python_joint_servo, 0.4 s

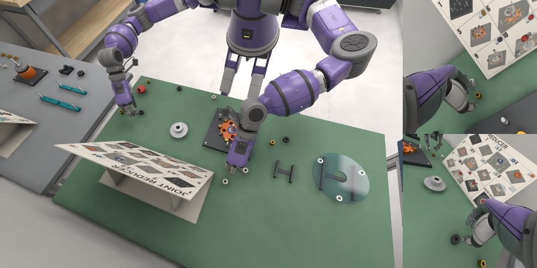R joints 68 66 -38 89 84 -60 -20, 546 -366 60, -1 0 -100, 86 50 -1, 25, tips 15 27 124, 23 67 125, 6 66 125, -10 40 66. L joints 120 31 -110 85 57 -53 71, 641 115 50, 0 0 -100, -100 0 0, 25, tips 15 -27 124, 23 -66 126, 6 -67 125, -10 -40 66. Torso joints 419. Base. Camera 876 135 696, -42 -24 -88, -36 93 -8
right.servo_j([1.190, 1.157, -0.666, 1.549, 1.466, -1.047, -0.343])
right.gripper.move(0.025)
right.move_thumb(0.015, 0.027, 0.124)
right.move_index(0.023, 0.067, 0.125)
right.move_middle(0.006, 0.066, 0.125)
right.move_ring(-0.010, 0.040, 0.066)
left.servo_j([2.088, 0.548, -1.923, 1.490, 0.997, -0.926, 1.234])
left.gripper.move(0.025)
left.move_thumb(0.015, -0.027, 0.124)
left.move_index(0.023, -0.066, 0.126)
left.move_middle(0.006, -0.067, 0.125)
left.move_ring(-0.010, -0.040, 0.066)
torso.move(0.419)
base.move(0.000, 0.000, 0.000)

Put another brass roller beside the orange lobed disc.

right.servo_j([1.215, 1.139, -0.610, 1.242, 1.595, -1.111, -0.673])
left.move_thumb(0.015, -0.026, 0.124)
left.move_index(0.023, -0.067, 0.126)
